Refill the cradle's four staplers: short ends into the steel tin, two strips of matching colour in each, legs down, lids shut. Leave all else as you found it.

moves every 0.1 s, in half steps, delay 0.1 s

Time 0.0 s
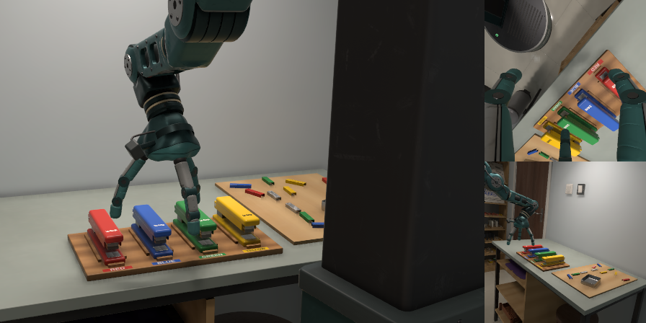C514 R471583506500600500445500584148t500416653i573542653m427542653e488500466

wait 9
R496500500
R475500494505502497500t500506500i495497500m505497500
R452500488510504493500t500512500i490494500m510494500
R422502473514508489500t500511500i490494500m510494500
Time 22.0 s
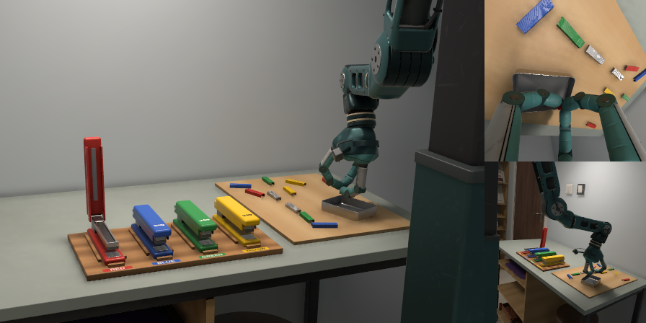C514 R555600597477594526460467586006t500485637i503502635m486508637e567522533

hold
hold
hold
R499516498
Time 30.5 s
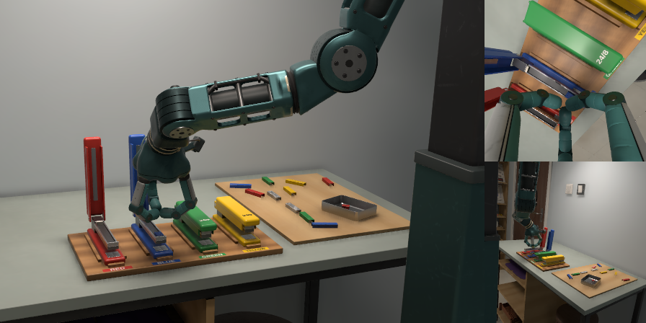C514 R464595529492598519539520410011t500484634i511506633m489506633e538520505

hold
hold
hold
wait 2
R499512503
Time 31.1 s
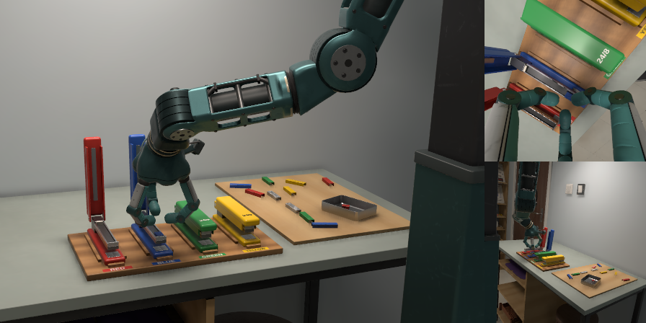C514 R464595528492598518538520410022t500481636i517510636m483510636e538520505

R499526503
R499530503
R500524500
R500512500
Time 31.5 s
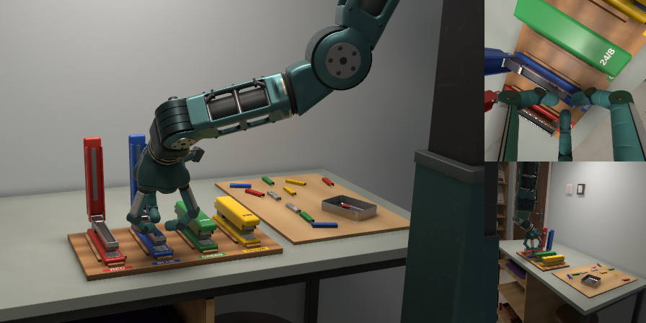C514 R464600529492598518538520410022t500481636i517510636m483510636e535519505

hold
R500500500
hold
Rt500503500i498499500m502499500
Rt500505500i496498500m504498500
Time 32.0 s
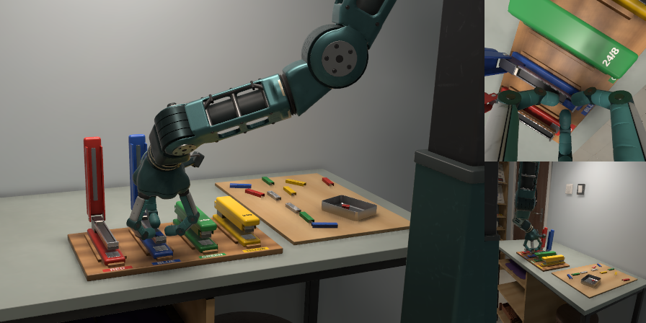C514 R464601529492598518538520410022t500481636i517510636m483510636e534518505

R498500501t500505500
R499500503t500504500i496498500m504498500
Rt500500499i498499499m502499499
R499500503
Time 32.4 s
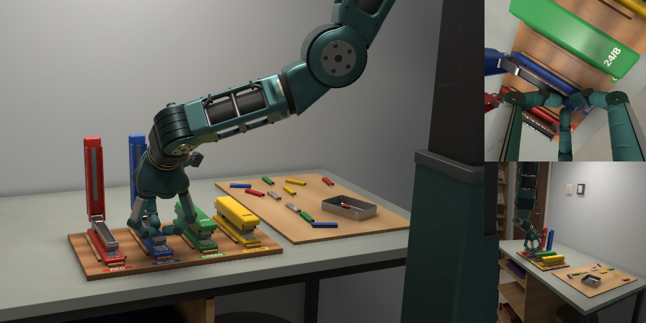C514 R464601529492598519538520410013t500486636i514508637m486508637e534518505

R499498503
R499492503
R500484500
R500474500
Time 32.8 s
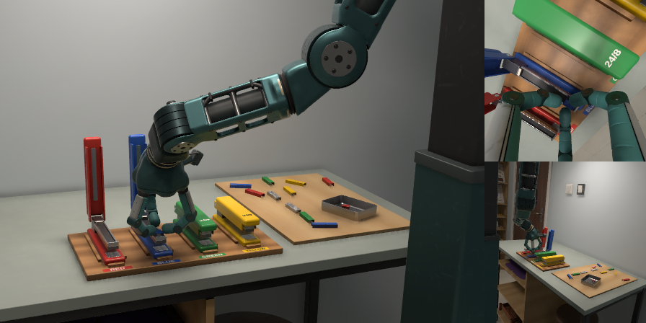C514 R464600530492598518538520410014t500485635i514508637m486508636e534518505

R502470499
R503478501502500499500
R500492500
hold
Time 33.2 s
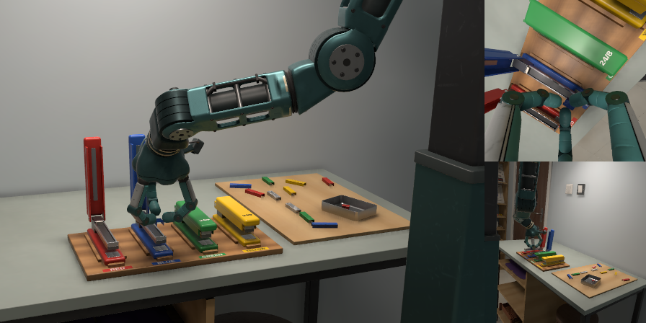C514 R464595530492598519538521410014t500485635i514508637m486508636e537520506

hold
hold
hold
hold
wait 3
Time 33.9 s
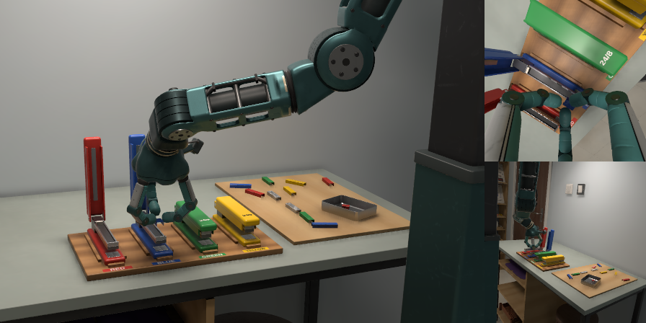C514 R464595530492598519538521410014t500485635i514508637m486508636e537520505

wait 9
R510480511502506499500
R525462524502512495500
R551456546502524490500
R576460565502534486500
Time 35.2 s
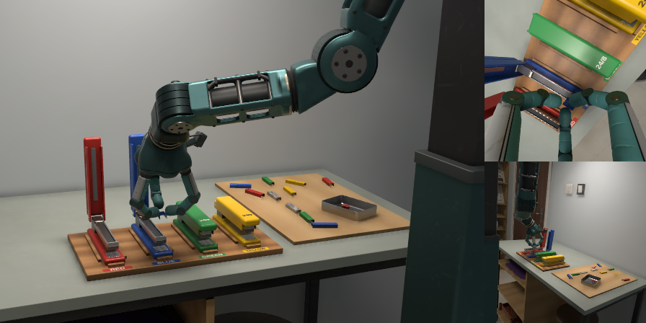C514 R466591532495598520535521409014t500485635i514508637m486508636e539520506

R596474573501540484500
R602486577499540485500
R607496577497540486500
R607504574498538487500
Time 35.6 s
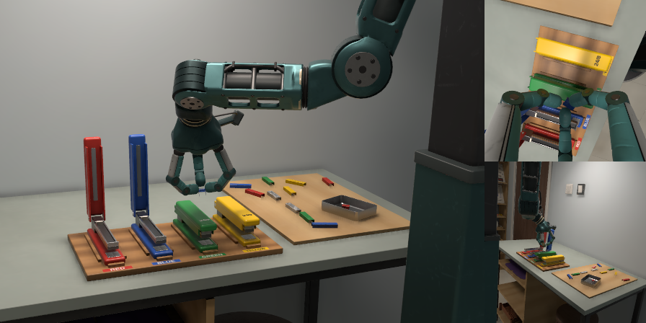C514 R485585547510598520511518402014t500485635i514508637m486508636e546523510

R609510574497538490500
R608514572498538492500
R610514571501538493500
R611516568502538495500
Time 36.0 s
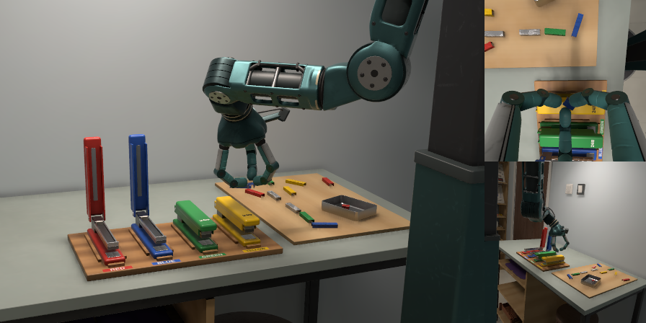C514 R509587562521597512484516402014t500485635i514508637m486508636e554524513

R612516566501538497500
R614516565501540497500
R614514565503542501500
R614516565503544505500
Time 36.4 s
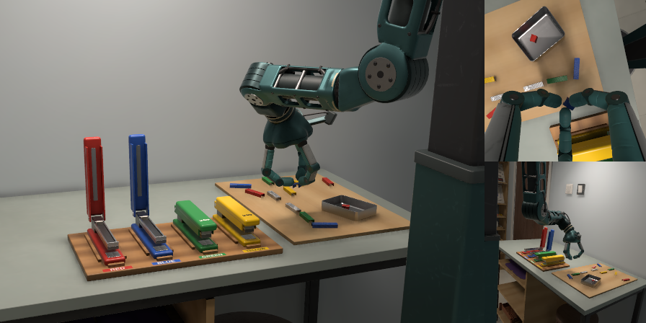C514 R533590576526597505458516411014t500485635i514508637m486508636e560525515

R612522561504544509500
R602528555505540511500
R574536537504528509500
R542538522504516505500
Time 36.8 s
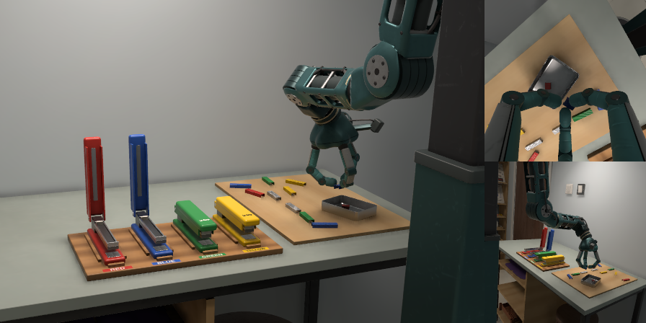C514 R556595588520598498431513429014t500485635i514508637m486508636e563525520

R517524512503508501500
R504508505
hold
hold
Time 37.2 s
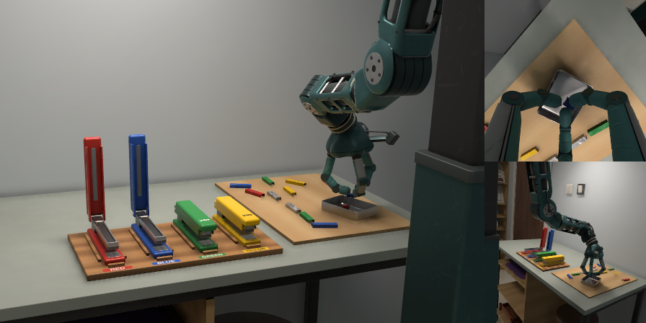C514 R562600591517599498425512435014t500485635i514508637m486508636e563524523

hold
hold
hold
hold
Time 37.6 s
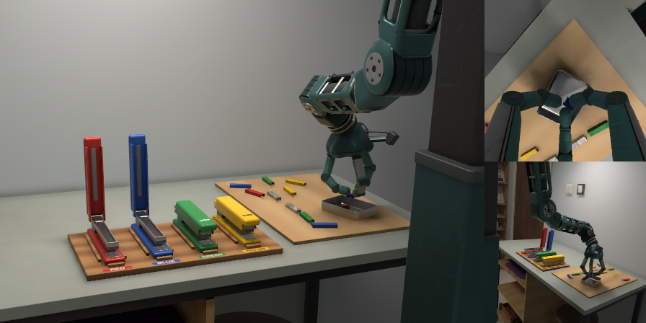C514 R562600591517598498425512435014t500485635i514508637m486508636e563524523

hold
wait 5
R498516501
R498530501
R498534501
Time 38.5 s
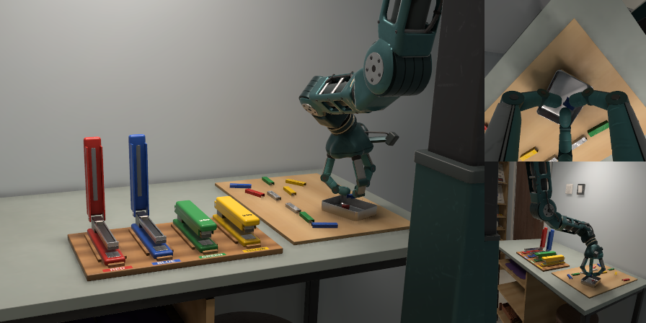C514 R562601591517598498425512435014t500485635i514508637m486508636e563524523

R498530501
R500518500
hold
hold
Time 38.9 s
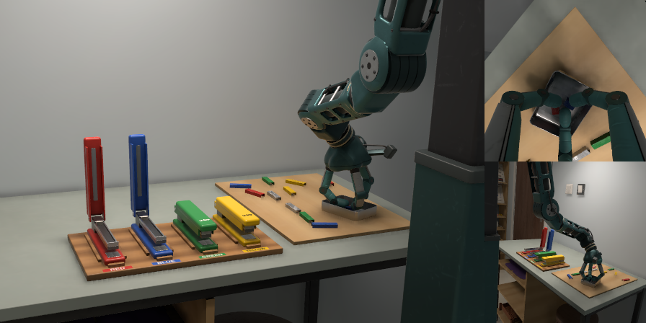C514 R562607591517598498425512435014t500485635i514508637m486508636e561524526

hold
hold
R498498501m501499499
R498490501t500497500i501501499m499501499
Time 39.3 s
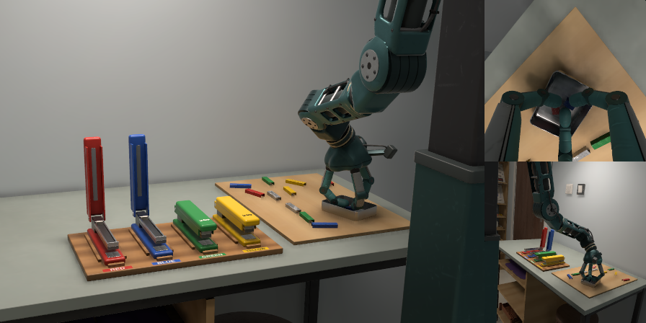C514 R562607591517598498425512435014t500485635i514508637m486508636e562524526

R500472500t500491501i507504500m493504500
R498454496500498500500t500485502i512507500m488507500
R490444489501496497500t500487503i512507501m488507501
R479446479500492496500t500492501
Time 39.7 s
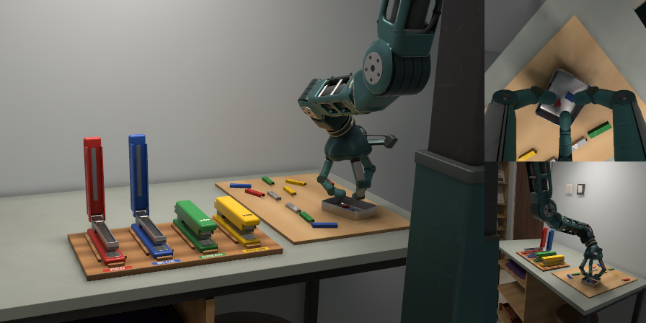C514 R561600591517598499426512434034t500473637i522512636m478513636e563524523

R454460456499484494500
R431474436500476491500t500500499
R417482420501472493500t500500499
R411488414498470496500
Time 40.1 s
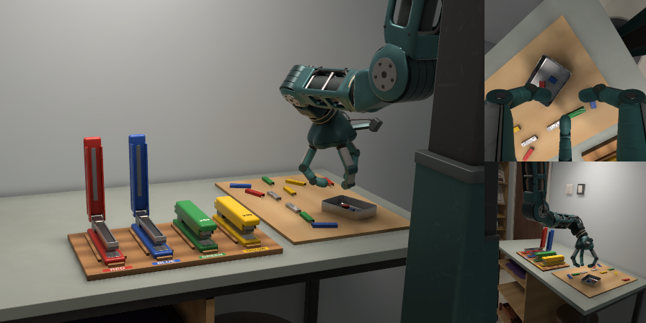C514 R550592580523597503436517425046t500469637i527516637m473516637e564525515

R412492410496468500500
R412494410495468504500
R412492411496466506500
R414492411497462508500
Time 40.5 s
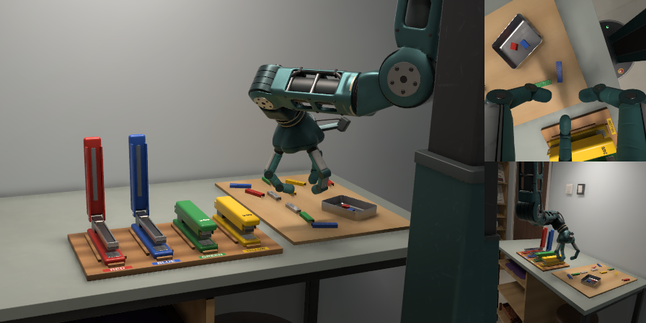C514 R531590562521597507455516412046t500468637i527516637m473516637e567526509

R413494409499460512500
R414496406500460513500
R415500408501464515500
R415510412500470518500
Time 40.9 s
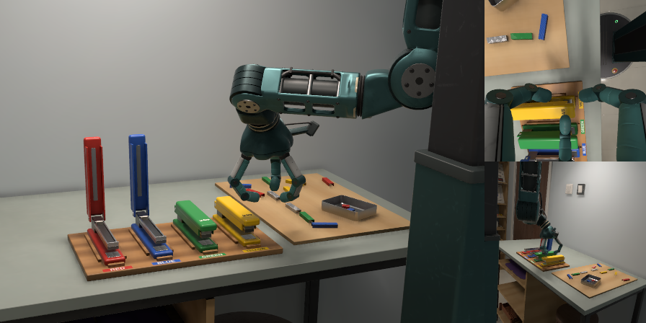C514 R513588543511599513481515403046t500468637i527516637m473516637e568526507

R419526424495482518500
R426540438491496518500
R448548461492502515500
R472546480
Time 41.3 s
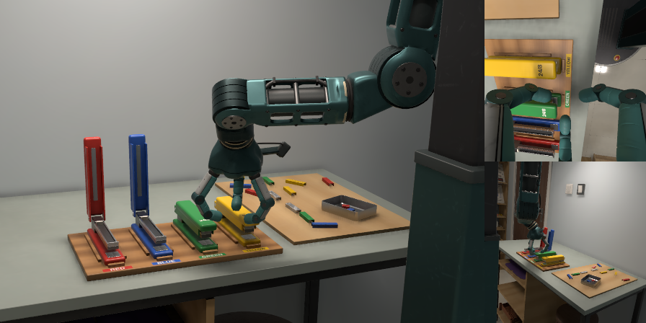C514 R496594528498599511489511401046t500468637i527516637m473516637e561526507

R490530494497502504500
hold
hold
hold
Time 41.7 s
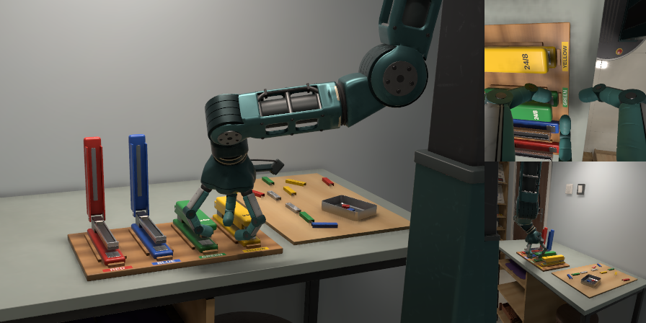C514 R494600526496599510488509401046t500468637i527516637m473516637e558525506

hold
R497520504
R496538511
R491532522
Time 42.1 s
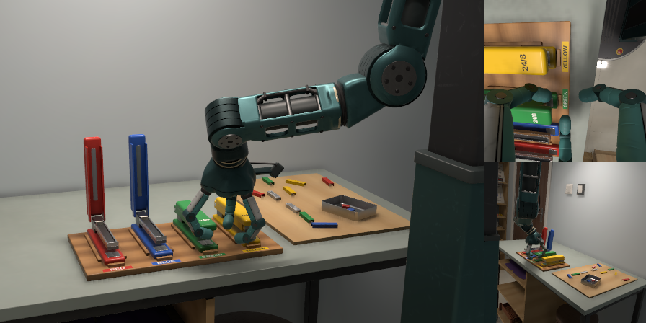C514 R494603527496599510488509401046t500468637i527516637m473516637e557525506

R486512531
R489490523
R495470513503500501500
R498448510505500502500
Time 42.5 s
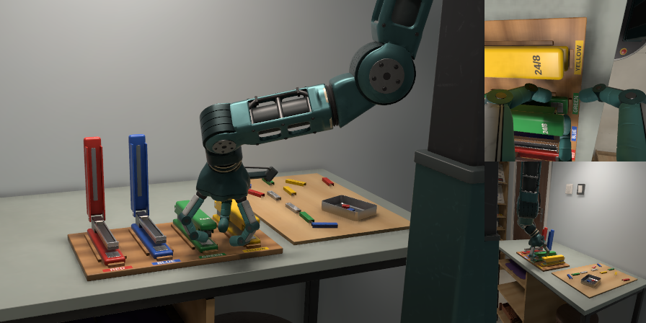C514 R492604532496599509488509401046t500468637i527516637m473516637e554525507

R495428513508500503500
R491416522511500504500
R486414531511500504500
R480418545511500504500
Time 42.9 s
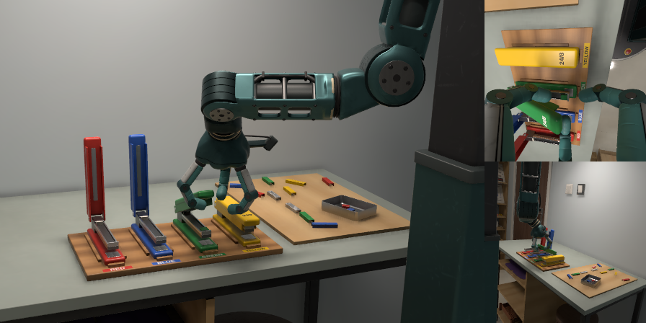C514 R490588536493599516488515402046t500468637i527516637m472516637e557525507

R476424556511500504500
R472434565511500504500
R468444571512500505500
R465454579512500505500
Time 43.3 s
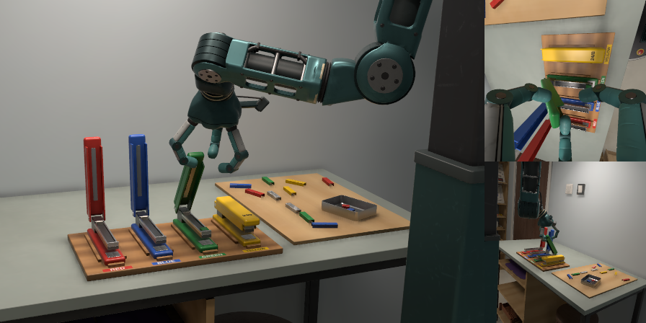C514 R485573548490597523487522403046t500468637i527516637m472516637e554525509

R464466582511500504500
R469480573509500505500
R475492559508500503500
R483496539505500502500
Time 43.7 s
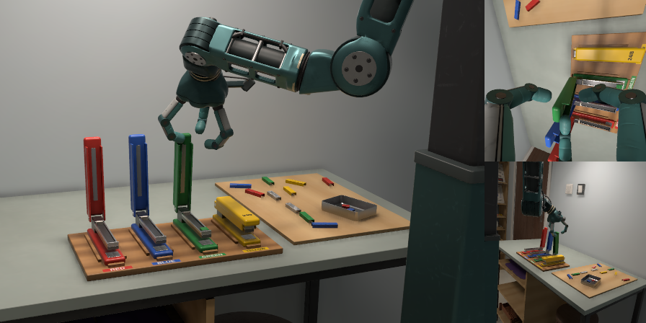C514 R478566565487595529487528405046t500468637i527516637m472516637e547523513

R493498517504500503500
R505496488
R514496469
R512496474
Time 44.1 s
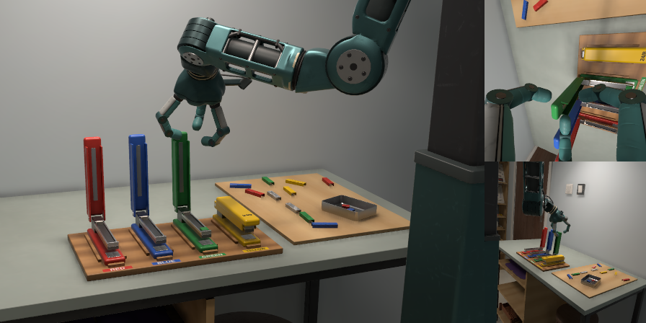C514 R477566566486594531486529405046t500468637i527516637m472516637e545522514

R505500488
hold
hold
hold
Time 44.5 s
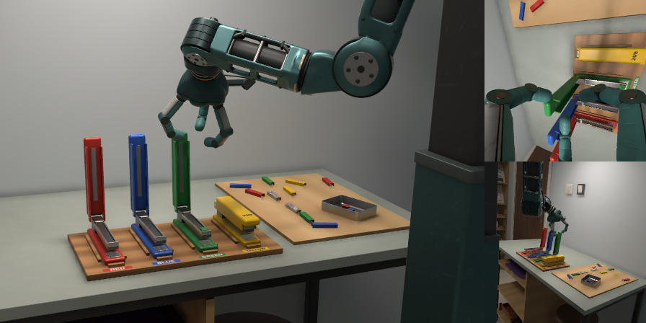C514 R478566564486594531486530405046t500468637i527516637m472516637e547523513

hold
R507502483t500504500i495497500m505497500
R515508462499496498500t500510500i490494500m510494500
R521528443496486493500t500511500m510494500
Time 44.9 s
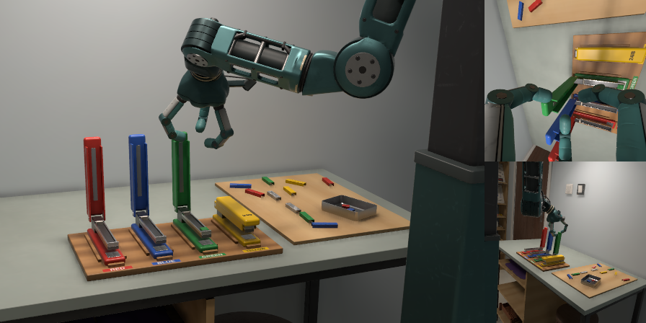C514 R479566562486594531486529405041t500471637i525514637m475515637e548523512

R525552432495476489500t500504500i495497500m505497500
R520570428493464486500t500502499i497498499m503498499
R511578428494454483500t500502500
R504582436494452483500t500499500
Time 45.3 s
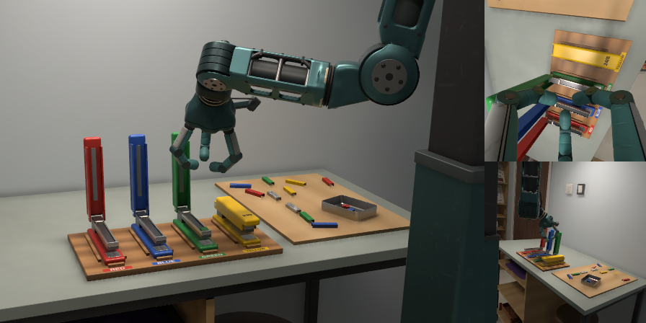C514 R483578547489596525509526404025t500478636i517510637m482510637e556525509

R501578446495454485500t500502498i495497497m505497497
R501566466496468491500t500501500i500500501m501500500
R501550484496484497500t500504499i497498498m504498498
R501528493t500501501i502501501m498501501
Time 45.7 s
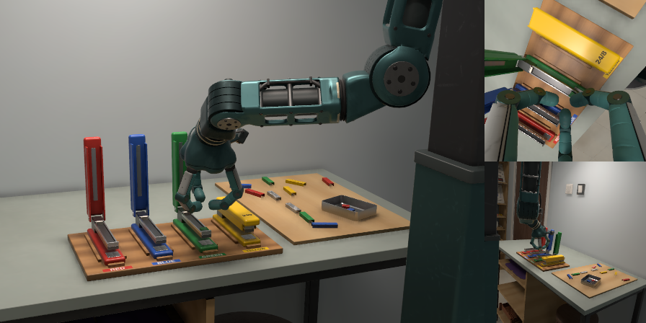C514 R484593537492598520538521410019t500480636i515509636m485509635e559525507

Rm498501501
Rt500499501
hold
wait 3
R500512500
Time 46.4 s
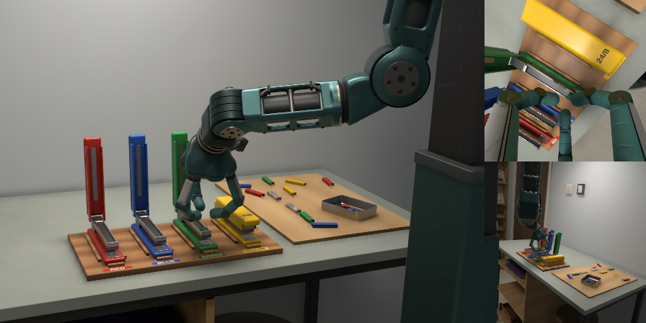C514 R484595537492598519538521410021t500481637i516509636m484509636e559525507

R500524500
R500528500
R500524500
R500514500
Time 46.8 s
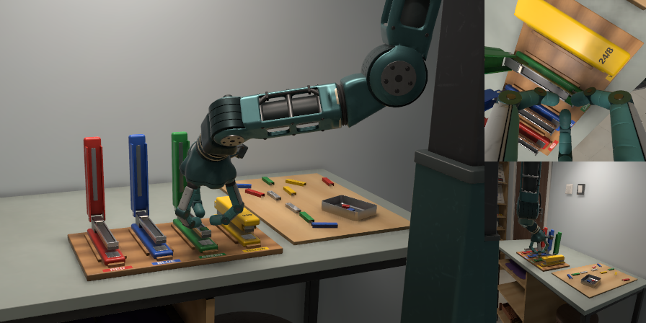C514 R484599537492598519538521410021t500481637i516509636m484509636e558525507

hold
hold
hold
Rt500506500i496498500m504498500
R499500503
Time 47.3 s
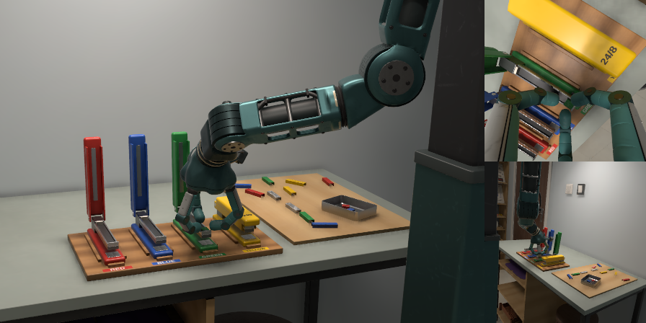C514 R484601537492598519538521410021t500481637i516509636m484509636e557525507

Rt500505500i496498500m504498500
R499500503t500500499i499499499m501499499
R499500503t500500499
R499500503
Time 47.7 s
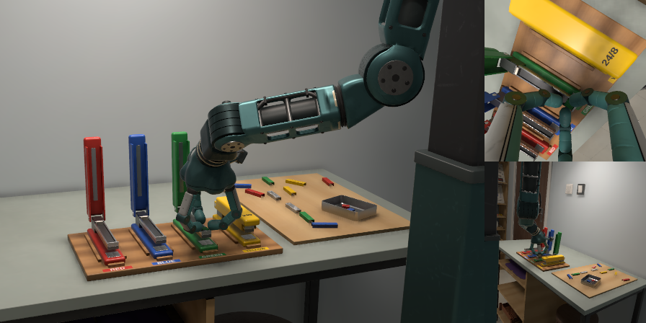C514 R484601537492598519538521410014t500486636i514508636m486508637e557525507

R498492501
R498484501
R500474500
R503468501
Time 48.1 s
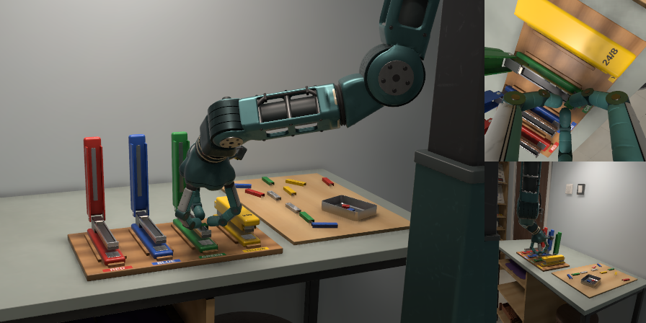C514 R483599537492598519538521410014t500486636i514508636m486508636e557525508

R502478499
hold
hold
hold
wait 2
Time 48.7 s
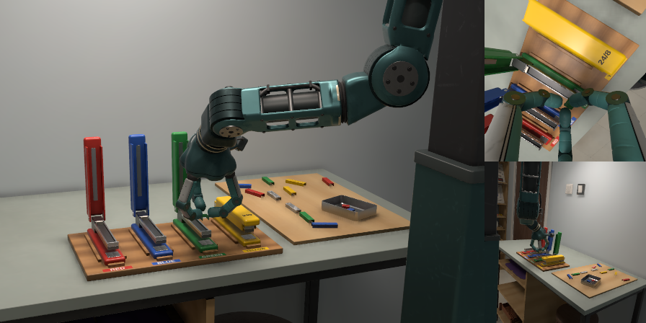C514 R484595537492598519538521410014t500486636i514508636m486508636e559525507

hold
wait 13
R511482508502504499500
R524462522502512499500
R551456542503528496500
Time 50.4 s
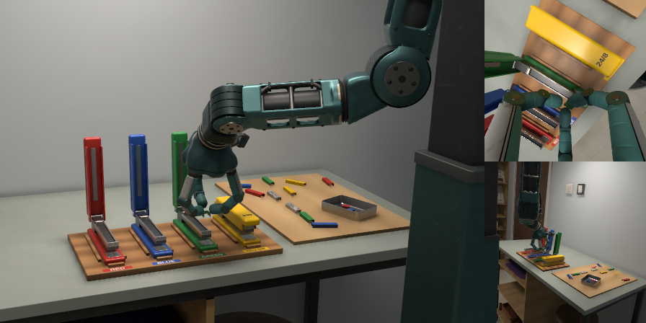C514 R485593539492598520537521409014t500486636i514508636m486508636e560525507

R578464560505540491500
R592478571504550489500
R599490576505554487500
R600502578504556485500
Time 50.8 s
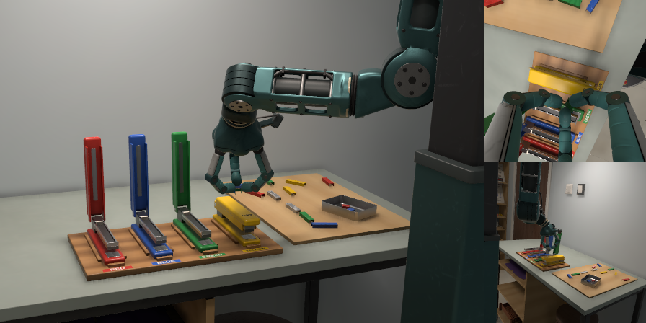C514 R502586552504597522509522403014t500486636i514508636m486508636e565526508

R600510578504558485500
R602514577504558485500
R603516574505558487500
R607516573504558489500
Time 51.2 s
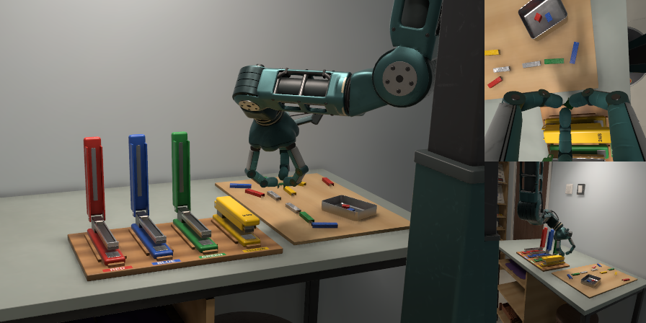C514 R524588568523596518471524408014t500486636i514508636m486508636e564526510

R609514569505558491500
R612512566505558491500
R610514566505560493500
R606518562505558497500
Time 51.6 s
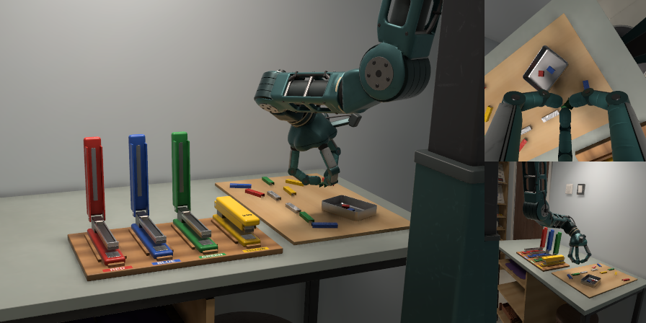C514 R548591581534594508436529428014t500486636i514508636m486508636e560525516

R596524556504554500500
R570532539503538501500
R540536523503522501500
R518526509502510499500
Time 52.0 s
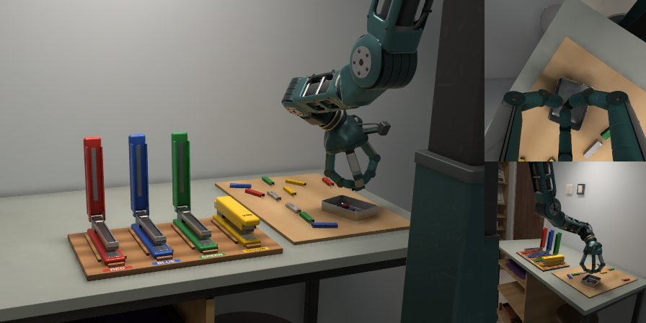C514 R565597591534594498416529454014t500486636i514508636m486508636e558522529

hold
hold
hold
hold
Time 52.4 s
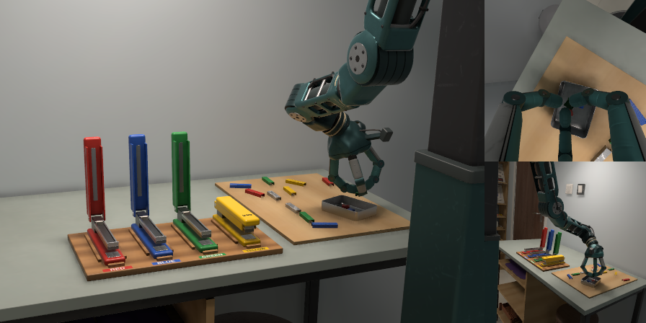C514 R567599592534594497415530456014t500486636i514508636m486508636e557521532

hold
hold
hold
hold
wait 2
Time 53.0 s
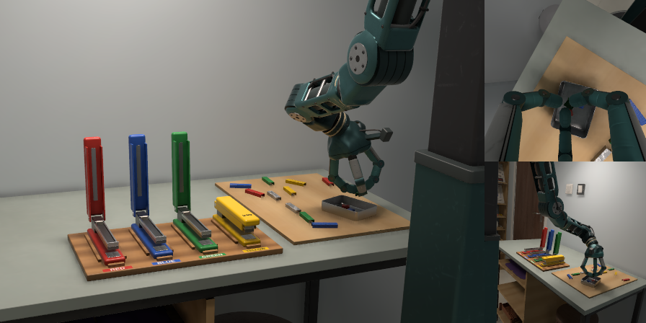C514 R567599592534594498415530456014t500486636i514508636m486508636e557521532

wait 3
R498516501
R496530500
R496534500
R498532501
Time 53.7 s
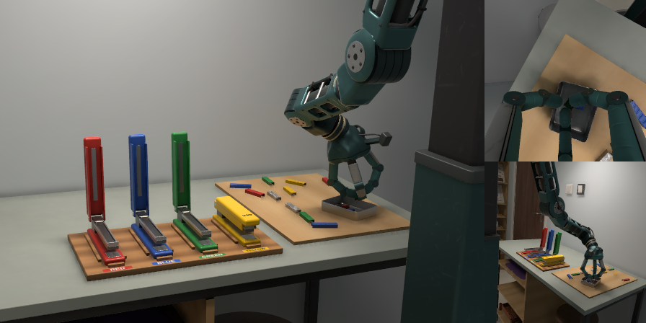C514 R566602592535594497415530456014t500486636i514508636m486508636e556520534

R498518501
R500506500
hold
hold
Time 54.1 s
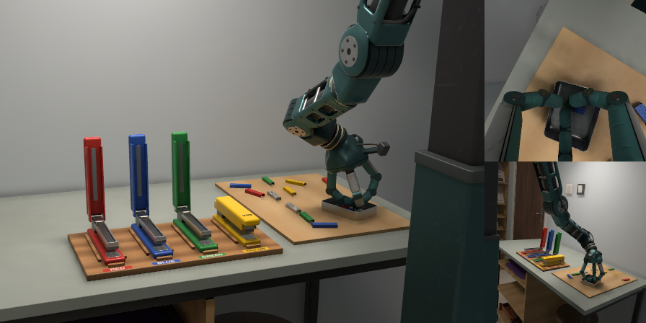C514 R566607592534594498415530456014t500486636i514508636m486508636e555519537

hold
hold
R500496500t500499500
R500490500t500495501i503502500m497502500
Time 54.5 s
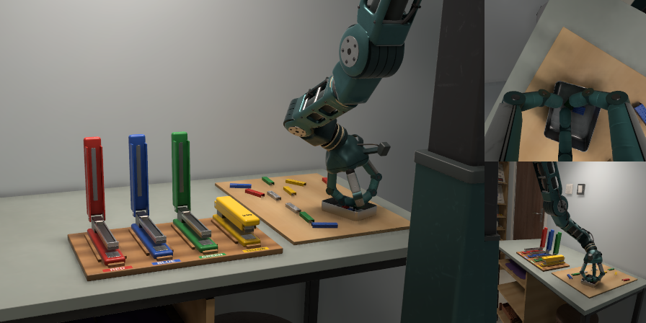C514 R566606592534594498415530456014t500486636i514508636m486508636e555519537

R500472500t500487502i509505501m491505501
R499454498t500484501i513507501m487507501
R491446491500496500500
R481448478500490500500t500494499
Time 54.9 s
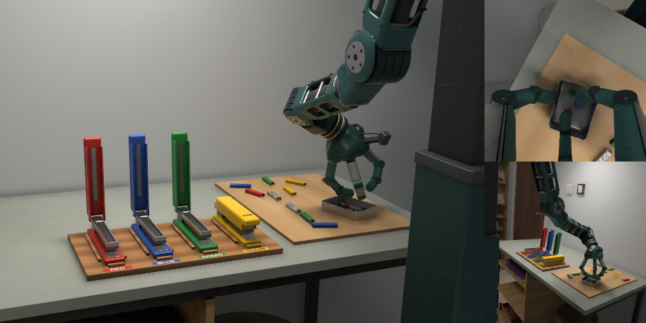C514 R566599592534594498415530456037t500472637i523513637m477513637e557521533

R460460455502478499500
R442474431503468501500
R428484412501462502500
R424490403498458505500
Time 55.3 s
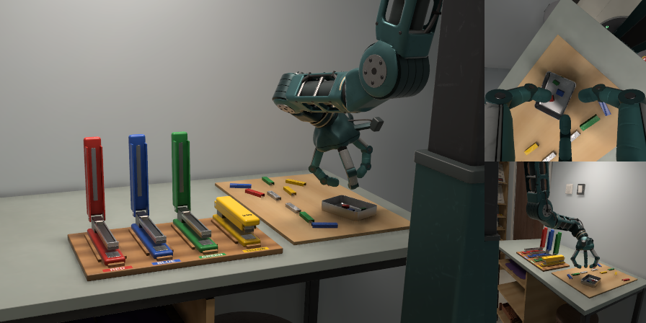C514 R556592581534594505424530442046t500468636i527515637m473515637e561525519

R423494402495454512500
R424494403492452515500
R426496403491448518500
R426498403492442520500
